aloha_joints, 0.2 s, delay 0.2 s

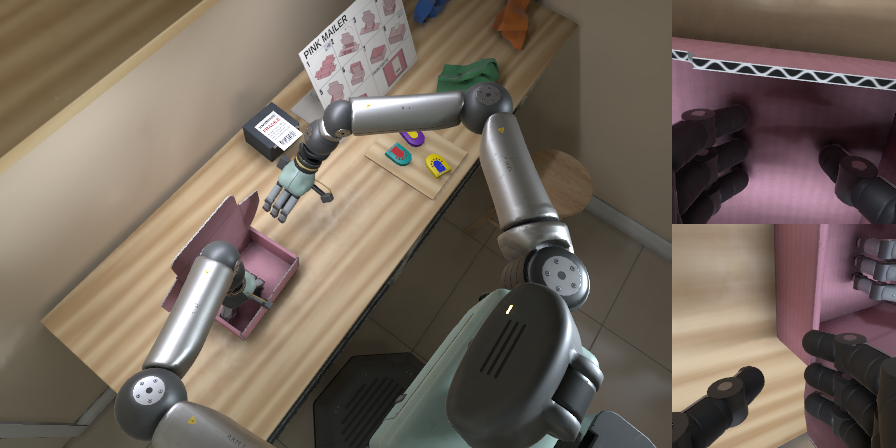R joints 96 44 -107 90 -48 21 43, 608 -139 947, 9 53 -84, -19 84 51, 25, tips 0 -22 145, 23 21 146, 0 21 147, -23 20 147. L joints 91 17 -111 86 -68 2 79, 543 75 840, 0 -2 -100, -17 99 -2, 45, tips 0 32 144, 23 -31 146, 0 -31 146, -23 -30 146. Torso joints 744. Base. Camera 214 185 1999, 23 -33 -91, -75 -66 5
[1.582, 0.304, -1.943, 1.501, -1.186, 0.039, 1.371, 0.35, 0.000, 0.032, 0.144, 0.023, -0.031, 0.146, 0.000, -0.031, 0.146, -0.023, -0.030, 0.146, 1.669, 0.771, -1.871, 1.577, -0.843, 0.364, 0.747, 0.20, 0.000, -0.022, 0.145, 0.023, 0.021, 0.146, 0.000, 0.021, 0.147, -0.023, 0.020, 0.147, 0.744, 0.000, 0.000, 0.000]

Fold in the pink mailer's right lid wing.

[1.570, 0.303, -1.950, 1.495, -1.177, 0.034, 1.366, 0.39, 0.000, 0.033, 0.145, 0.023, -0.033, 0.146, 0.000, -0.033, 0.146, -0.023, -0.032, 0.146, 1.559, 0.677, -1.836, 1.164, -0.820, 0.711, 0.717, 0.20, 0.000, -0.022, 0.145, 0.023, 0.020, 0.146, 0.000, 0.021, 0.146, -0.023, 0.021, 0.146, 0.743, 0.000, 0.000, 0.000]
